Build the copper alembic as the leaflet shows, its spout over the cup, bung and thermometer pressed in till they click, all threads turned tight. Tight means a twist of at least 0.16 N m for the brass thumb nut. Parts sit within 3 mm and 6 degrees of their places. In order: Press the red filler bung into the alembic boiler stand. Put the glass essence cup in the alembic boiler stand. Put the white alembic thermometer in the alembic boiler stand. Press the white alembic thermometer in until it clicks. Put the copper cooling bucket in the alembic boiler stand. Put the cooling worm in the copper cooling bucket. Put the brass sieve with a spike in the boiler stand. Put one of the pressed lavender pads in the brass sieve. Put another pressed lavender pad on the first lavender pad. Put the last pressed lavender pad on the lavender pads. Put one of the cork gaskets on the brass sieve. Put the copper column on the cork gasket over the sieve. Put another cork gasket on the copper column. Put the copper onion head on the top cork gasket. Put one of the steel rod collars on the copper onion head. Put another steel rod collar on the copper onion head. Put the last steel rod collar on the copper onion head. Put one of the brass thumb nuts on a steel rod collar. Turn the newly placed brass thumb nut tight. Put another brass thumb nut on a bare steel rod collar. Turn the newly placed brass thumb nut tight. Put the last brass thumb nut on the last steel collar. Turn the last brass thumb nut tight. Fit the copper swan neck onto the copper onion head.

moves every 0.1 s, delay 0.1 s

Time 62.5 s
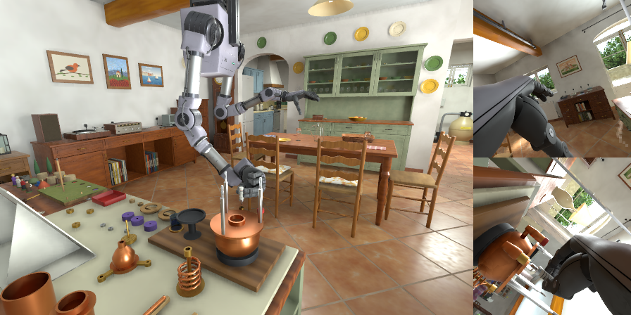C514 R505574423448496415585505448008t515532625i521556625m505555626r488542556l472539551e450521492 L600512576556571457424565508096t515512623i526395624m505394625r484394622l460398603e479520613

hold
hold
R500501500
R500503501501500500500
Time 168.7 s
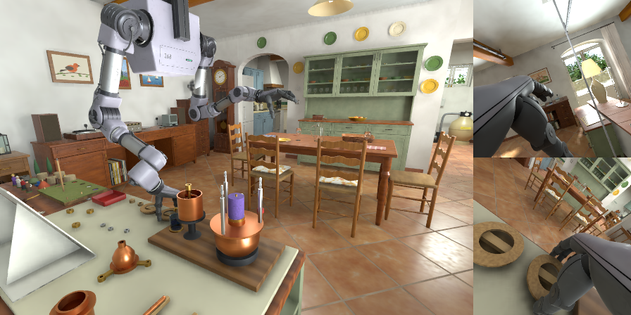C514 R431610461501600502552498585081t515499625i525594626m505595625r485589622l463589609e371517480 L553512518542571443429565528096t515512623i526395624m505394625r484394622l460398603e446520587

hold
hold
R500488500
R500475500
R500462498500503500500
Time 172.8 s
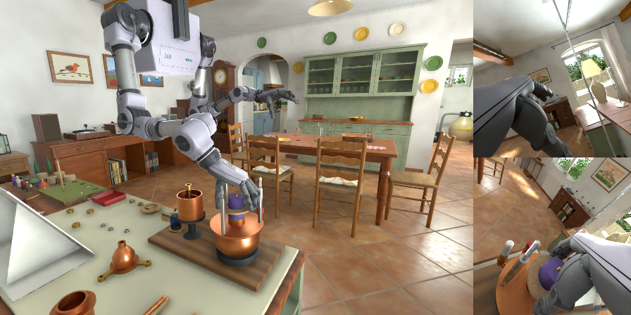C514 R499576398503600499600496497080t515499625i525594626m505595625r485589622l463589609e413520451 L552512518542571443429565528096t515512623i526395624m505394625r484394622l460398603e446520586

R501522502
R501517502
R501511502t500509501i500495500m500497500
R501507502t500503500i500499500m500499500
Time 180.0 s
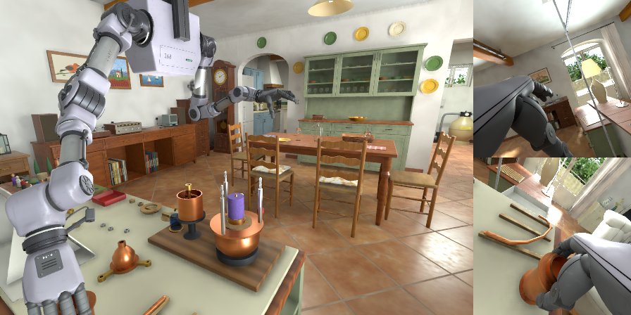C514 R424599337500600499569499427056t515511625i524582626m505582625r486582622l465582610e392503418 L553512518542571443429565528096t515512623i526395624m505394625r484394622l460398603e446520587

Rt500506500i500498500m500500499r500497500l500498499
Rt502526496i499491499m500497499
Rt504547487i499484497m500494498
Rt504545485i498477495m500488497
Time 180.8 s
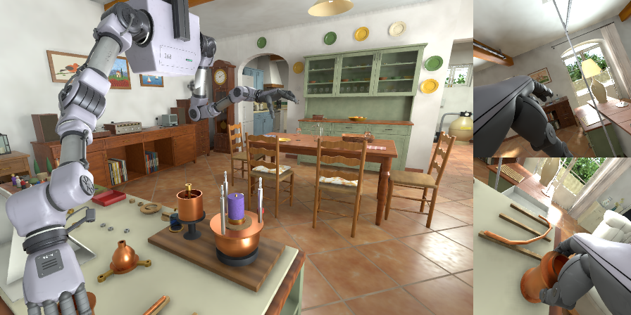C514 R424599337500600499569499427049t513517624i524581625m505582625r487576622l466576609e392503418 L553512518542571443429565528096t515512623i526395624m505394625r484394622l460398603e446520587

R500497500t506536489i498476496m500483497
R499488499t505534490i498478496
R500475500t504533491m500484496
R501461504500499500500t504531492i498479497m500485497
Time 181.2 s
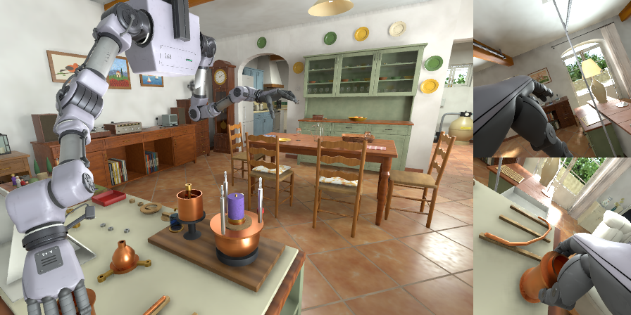C514 R424594337500600499569499427050t515516624i524581625m505581626r487573622l466574609e386504420 L553512518542571443429565528096t515512623i526395624m505394625r484394622l460398603e446520587

R505452512500498500500
R508449520500498500500t503530493m500486497
R513449527500498500500i498480497
R516452531501497499500
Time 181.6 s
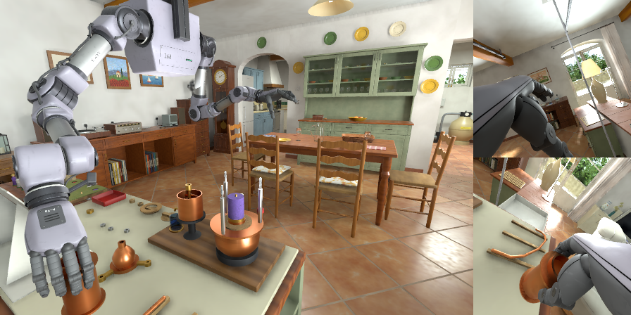C514 R426577343499600499570500429050t515516624i524581625m505581626r487573622l466574609e369499423 L553512518542571443429565528096t515512623i526395624m505394625r484394622l460398603e446520587

R519455533501496499500
R522458534501496499500t503532491i498479496
R525459536500496499500t504534490i498478496m500485496
R527462536500496500500
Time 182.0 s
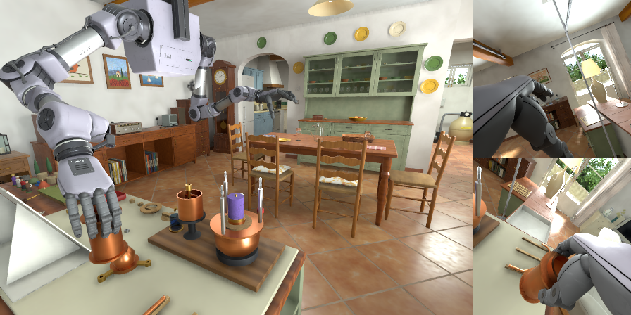C514 R435557359500600499574499433050t515516624i524581625m505581626r487573622l466574609e353484420 L553512518542571443429565528096t515512623i526395624m505394625r484394622l460398603e446520587

R529464535500496500500t504536490i498477496
R533466535501496500500
R535468535501495500500
R537472534500495500500t504535490i498478496
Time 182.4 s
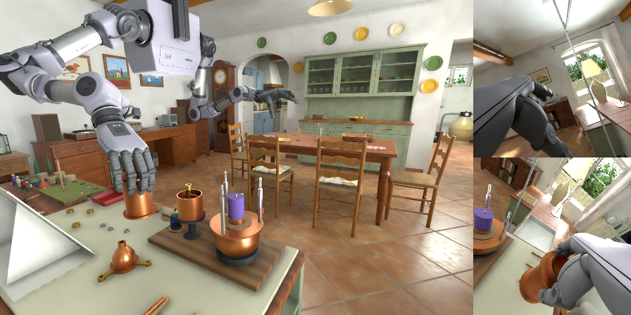C514 R448543374499600499578500437050t515516624i524581625m505581625r487573622l466574609e354486420 L553512518542571443429565528096t515512623i526395624m505394625r484394622l460398603e446520586

R540473533500496499500t504534491
R544477532500496499500
R546480530500496500500
R548485528500496500500t503533492i498479497
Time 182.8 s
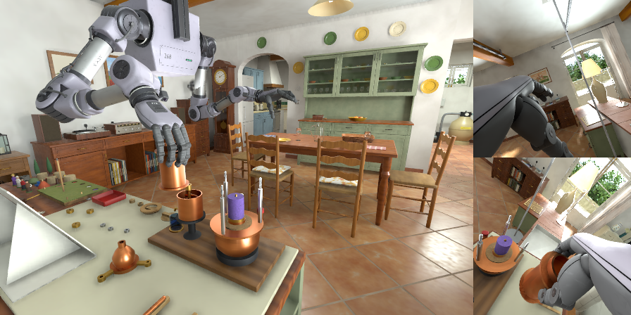C514 R465534387500600498581499442050t515516624i524581625m505581625r487573622l466574609e375510435 L553512518543571443429565528096t515512623i526395624m505394625r484394622l460398603e446520586

R551487527500496500500
R552493523500497500500
R553497520500497500500
R550505516
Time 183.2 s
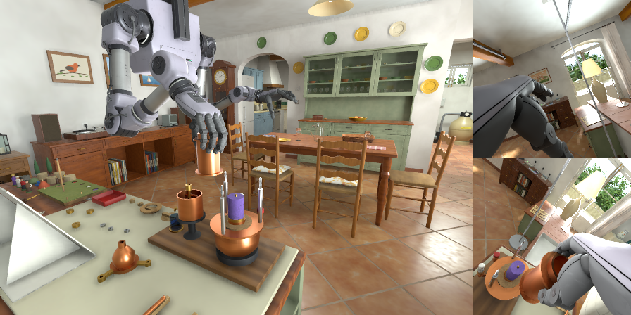C514 R487531396500600498584499446050t515516624i524581625m505581625r487573622l466574609e411521454 L553512518543571443429565528096t515512623i526395624m505394625r484394622l460398603e446520586

R542513511500498500500
R525524506t504534491
R509530502
R499531500
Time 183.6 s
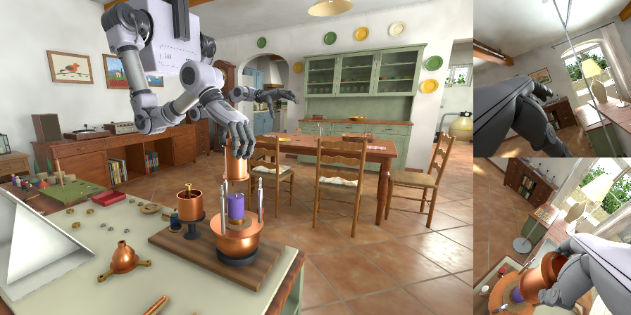C514 R499538400500600499585499448050t515516624i524581625m505581625r487573622l466574609e423520461 L553512518542571443429565528096t515512623i526395624m505394625r484394622l460398603e446520586

R498524499t504535490i498478496
R499513499
hold
hold
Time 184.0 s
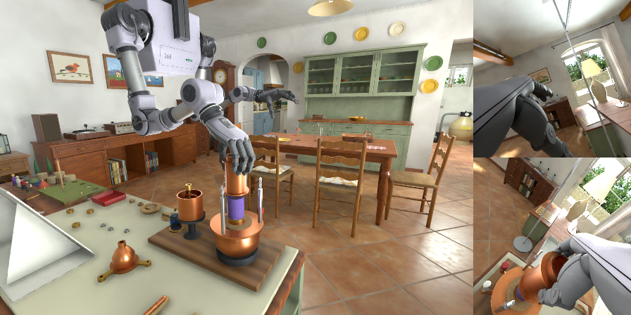C514 R499547400500600498585499448050t515516624i524581625m505581625r487573622l466574609e420521463 L553512518542571443429565528096t515512623i526395624m505394625r484394622l460398603e446520586

R500499499
R500500500
R500506500499500501500
R501513499498500501500t503534491
R501519499498500500500
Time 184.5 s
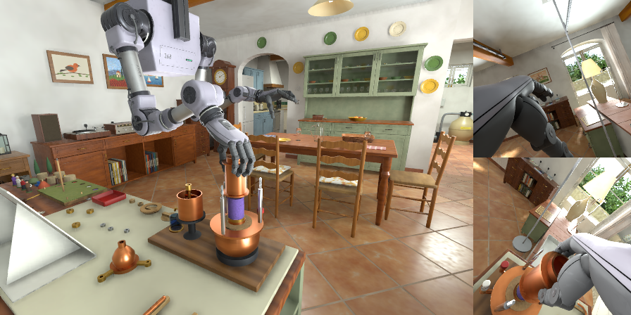C514 R499549399499600497585499448050t515516624i524581625m505581625r487573622l466574609e419521464 L553512518542571443429565528096t515512623i526395624m505394625r484394622l460398603e446520587

R500522500
R499524500
R500524500
R501521500
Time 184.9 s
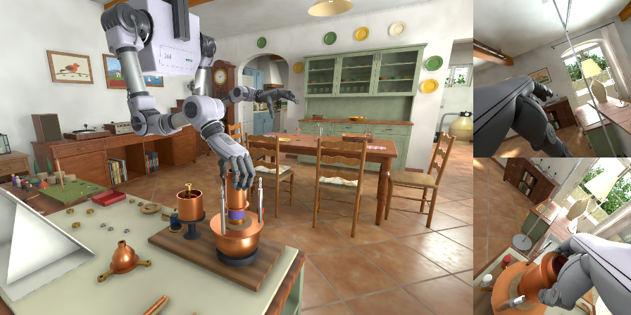C514 R499560399500600496585498448050t515516624i524581625m505581625r487573622l466574609e417522465 L553512518542571443429565528096t515512623i526395624m505394625r484394622l460398603e446520586

R500517500t503533491i498479496
R500510500
hold
hold
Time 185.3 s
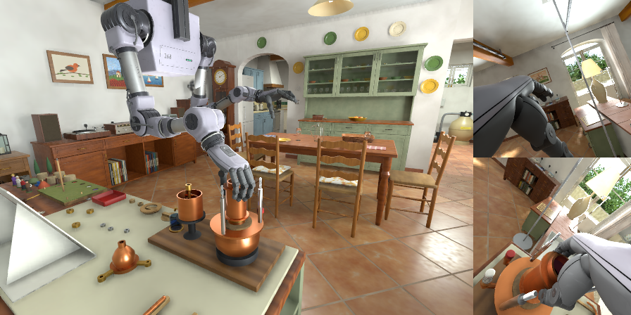C514 R499565399500600496585498448050t515516624i524581625m505581625r487573622l466574609e417522465 L553512518542571443429565528096t515512623i526395624m505394625r484394622l460398603e446520586

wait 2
R500501499
R501503499
R501504500
R501504500
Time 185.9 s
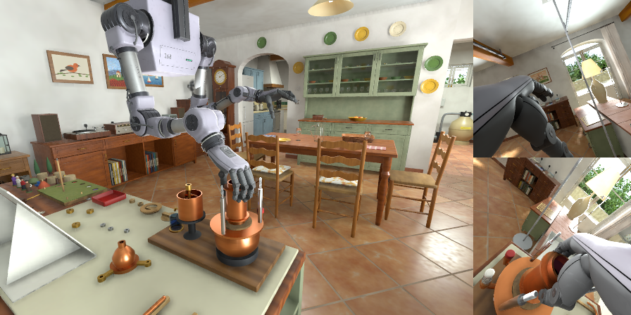C514 R499566399500600496585498448050t515516624i524581625m505581625r487573622l466574609e417522465 L553512518542571443429565528096t515512623i526395624m505394625r484394622l460398603e446520587

R500505500
R500505499
R500504500
R500504500t504532492
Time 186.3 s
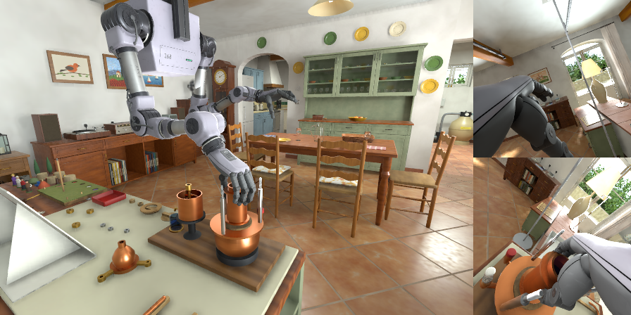C514 R499568399500600496585498448050t515516624i524581625m505581625r487573622l466574609e417522465 L553512518542571443429565528096t515512623i526395624m505394625r484394622l460398603e446520587

hold
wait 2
R500501500t502517497i499490499m500493498
Rt499500500i500499500m500499500
Rt500499500i500501500m500501500r500501500l500501500
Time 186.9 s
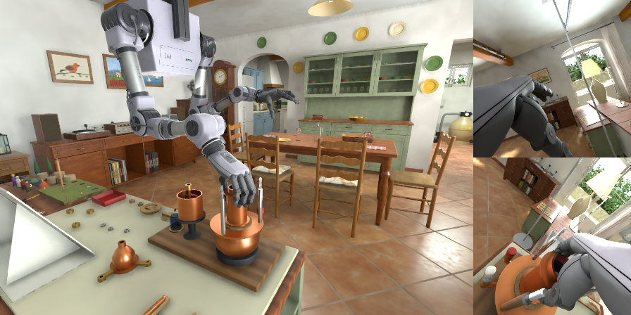C514 R499569399500600496585498448052t515515624i524581625m505581625r487573622l466574609e417522465 L553512518542571443429565528096t515512623i526395624m505394625r484394622l460398603e446520587

hold
Rt500501500i500501500m500501500r500502500l500502500
Rt500499500i500501500m500501500r500502500l500502500
Rt500496500i500504500m500505500r500506500l499505500
Rt500490500i501509500m500509500r499511500l498511500
Rt500489500i501510500m500510500r499515500l497514500
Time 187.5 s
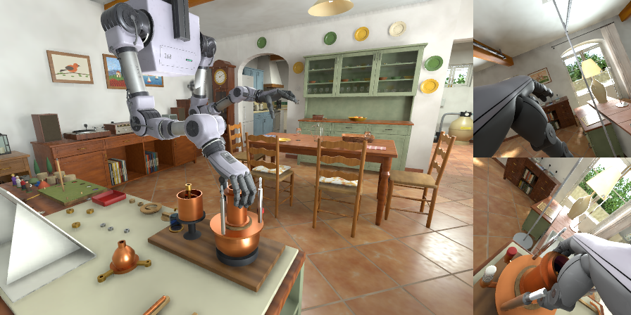C514 R499569399500600496585498448063t515509624i524587625m505587625r486580622l465580609e417522465 L553512518542571443429565528096t515512623i526395624m505394625r484394622l460398603e446520587

Rt500491500i501509500m500508500r499513500l498512499
Ri500504500m500504500
Ri500500501m500501500
R500494500i500498500m500499500
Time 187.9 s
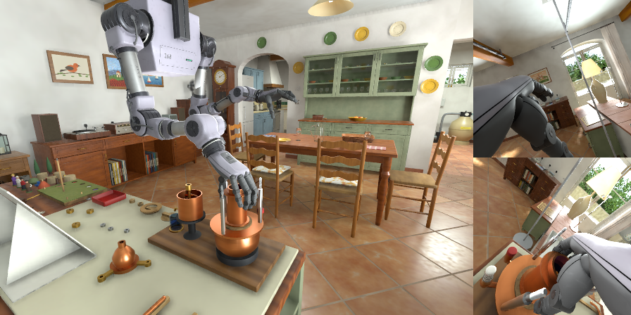C514 R499569399500600496585498448080t515500624i525595625m505595625r485593622l463591608e417522465 L553512518542571443429565528096t515512623i526395624m505394625r484394622l460398603e446520587

R500484500
R500474500
R500469500
R498467500
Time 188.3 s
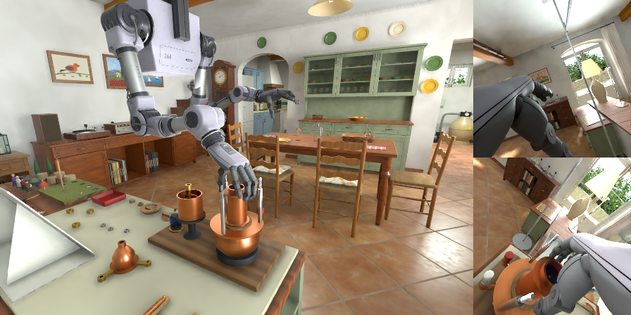C514 R499560399500600496585498448078t515500624i525593625m505594625r485593622l463591608e417522465 L553512518542571443429565528096t515512623i526395624m505394625r484394622l460398603e446520587

R494464501500499500500
R481469505500497500500
R464479511501494500500
R451490517501492501500r500501500l500502499
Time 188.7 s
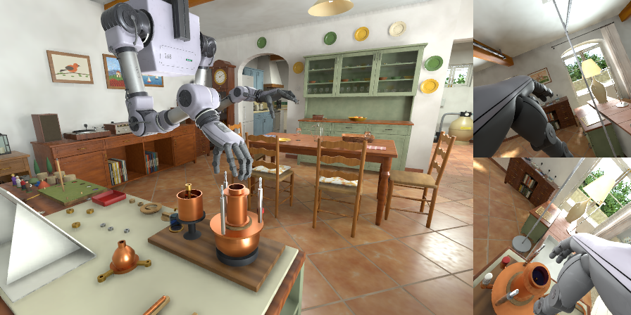C514 R494548401500600496586497450078t515500624i525593625m505594625r485593622l463591608e416522465 L553512518542571443429565528096t515512623i526395624m505394625r484394622l460398603e446520587

R448496520501491501500
R449500522501490500500t500498500i500502500m500501500r500502500l499503499
R450503524501489500500
R451505527501488500500t500498500i500503500m500503500r500503500l499505498
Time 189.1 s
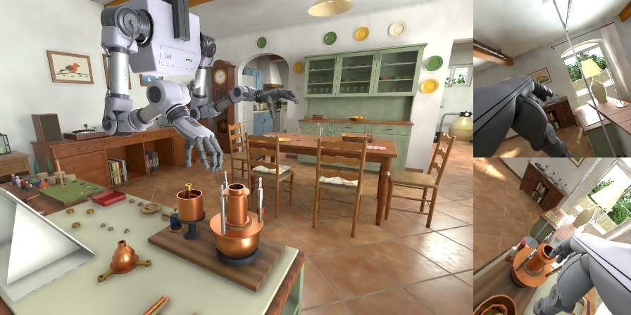C514 R470547411500600496593498464081t515498624i525595625m505594625r485595622l462592608e384521465 L553512518542571443429565528096t515512623i526395624m505394625r484394622l460398603e447520587

R453508528501487501500t500498500
R453511530501486501500t500498500i500502500m500503500r500503500l499503499
R456513531501486500500t500498500i500502500m500502500
R457515532501486500500t500498500i500502500m500502500r500502500l499503499
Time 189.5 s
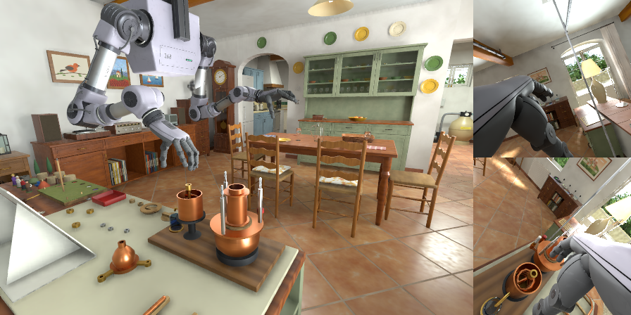C514 R451551423500600497598499483086t515496624i525597625m505598626r485598622l462596606e356509465 L553512518542571443429565528096t515512623i526395624m505394625r484394622l460398603e447520587

R459517533501486500500t500497500i500503500m500503500r500502500
R461519534502485500500r500502500l500502499
R463521535502485501500t500497500i500502500m500503500r500503500l499503499
R464523535501486501500i500502500
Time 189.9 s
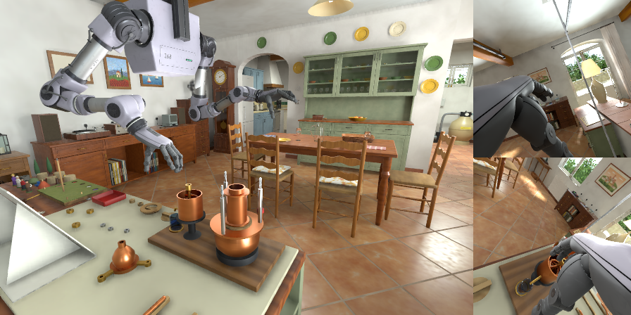C514 R435558437501600498600500504093t514492624i525601625m505601626r484600622l461597606e338495468 L553512518542571443429565528096t515512623i526395624m505394625r484394622l460398603e446520587

R466526536501486500500t501498500i500502500m500503500r500503500l499503499
R469527536501486500500t501498500i500502500r500503500
R471528535501487500500i500502500m500503500r500503500l500502499
R473531536501487501500t500498500
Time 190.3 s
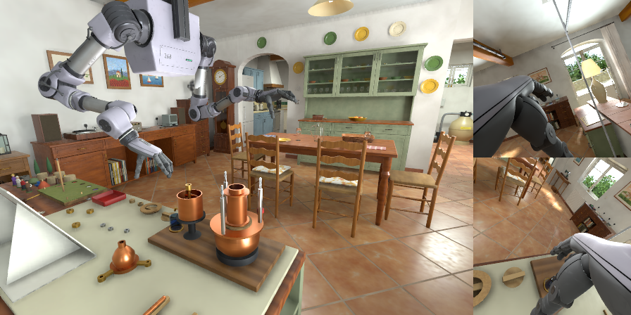C514 R421570453501600499597499524096t515490624i526604625m505604626r484604622l461599605e333488480 L553512518542571443429565528096t515512623i526395624m505394625r484394622l460398603e446520587

R474533536501488501500i500501500
R477535535501489500500
R479537534500489500500
R483540530500490500500
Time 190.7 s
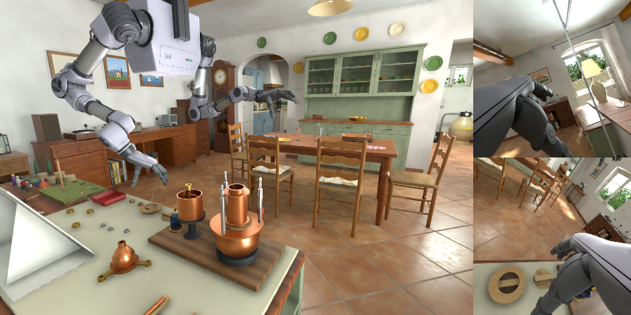C514 R412582466501600500593500537096t515489623i526604625m505605626r484605622l460601604e335488490 L553512518542571443429565528096t515512623i526395624m505394625r484394622l460398603e446520586

R488542525501492500500
R492540517501494501500
R496532508
R499519502500499500500
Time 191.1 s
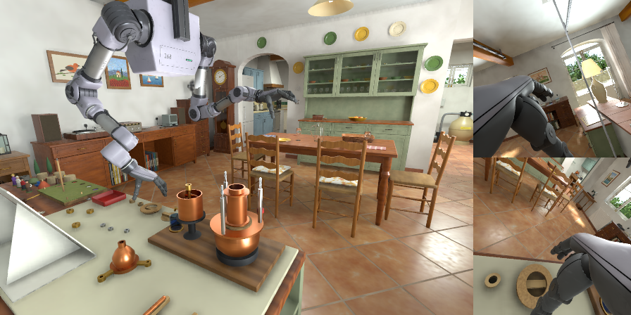C514 R408599475500600500588500547096t515489623i526605625m505605626r484605622l460601604e342494497 L553512518542571443429565528096t515512623i526395624m505394625r484394622l460398603e446520586

R499509500
R500502500
hold
hold
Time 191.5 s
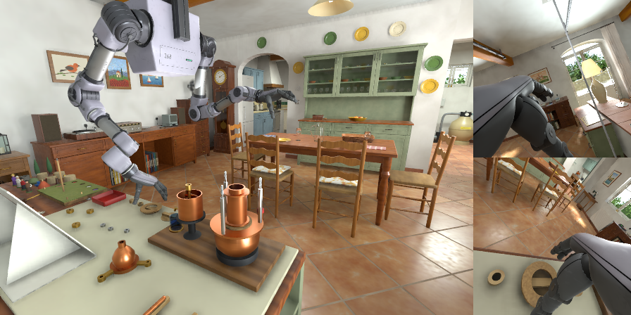C514 R408602476500600500588500547096t515489623i526605625m505605626r484605622l460601604e344496496 L553512518542571443429565528096t515512623i526395624m505394625r484394622l460398603e446520586

hold
R500507499
R500515498500500499500
R501516498
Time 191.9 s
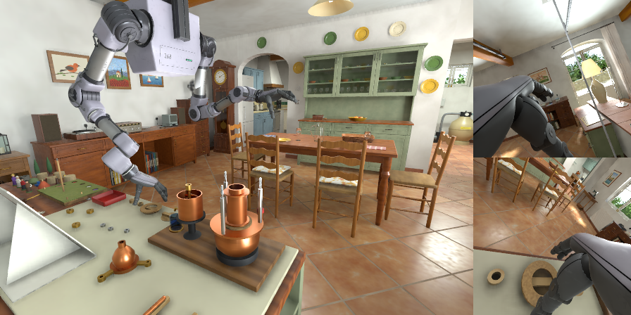C514 R408605475501600500588499547096t515489623i526605625m505605626r484605622l460601604e345498495 L553512518542571443429565528096t515512623i526395624m505394625r484394622l460398603e446520587

R500514500
R500511500
R500508500
R500504500
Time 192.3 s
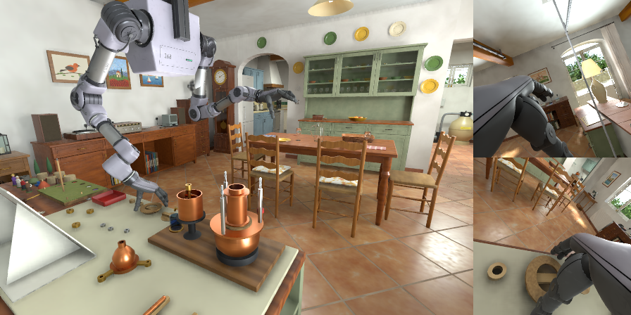C514 R408610475501600500588499547096t515489623i526605625m505605626r484605622l460601604e348500494 L553512518542571443429565528096t515512623i526395624m505394625r484394622l460398603e446520586

hold
hold
Rt500504502i500497501m500499500l500499501
Rt500508502i499493501m500496500r500496500l501496502
Rt500506501i499490501m500492500r501493500l501494503
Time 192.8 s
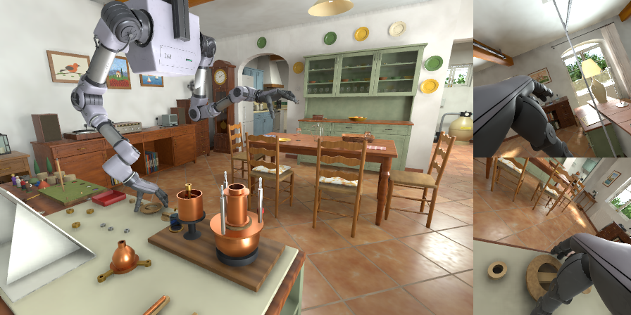C514 R408611475501600500588499547096t515491624i526603625m505604626r484605622l461600604e348501494 L553512518542571443429565528096t515512623i526395624m505394625r484394622l460398603e446520586

Rt500504500i499494500m500490500r501490499l501493503
Rt500503500i500497500m500496500r501492499l501494503
Rt500504500m500496500r500496500l500498501
Rt500502501m500500499r500497500l500498501
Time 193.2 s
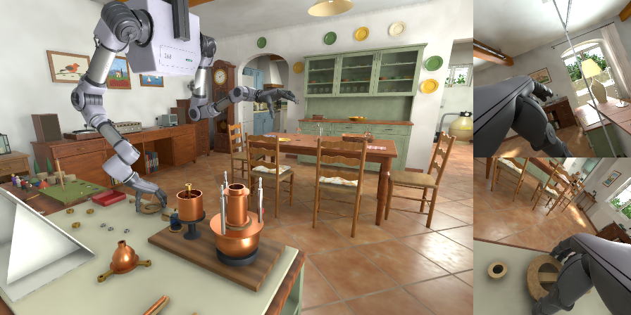C514 R408611475501600500588499547084t515497625i525595626m505596626r485594621l462593608e348501494 L553512518542571443429565528096t515512623i526395624m505394625r484394622l460398603e446520587

Rt500506501i500497500m500499500l500498501
Rt500511502i500494501m500498500r500498500
hold
Rm500496500r500499500l500499500
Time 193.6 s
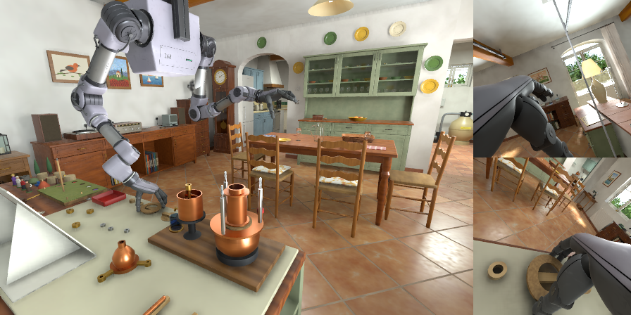C514 R408611475501600500588499547082t515499625i525595626m505596625r485592622l463591608e348501494 L553512518542571443429565528096t515512623i526395624m505394625r484394622l460398603e446520587

hold
hold
R500489500
R500476499
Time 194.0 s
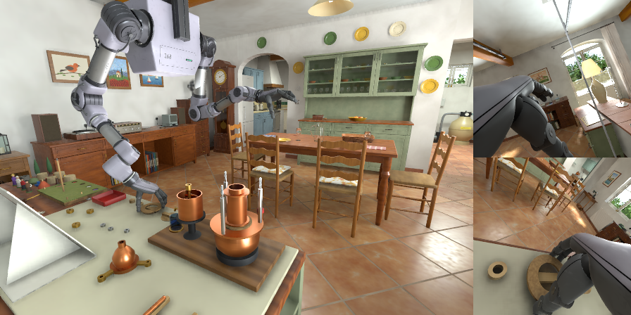C514 R408610475501600500588499547081t515499625i525595626m505596625r485591621l463590608e347500494 L553512518542571443429565528096t515512623i526395624m505394625r484394622l460398603e446520587

R502463493500503500500
R506456487501506500500
R511455479501508500500
R515456473500509500500
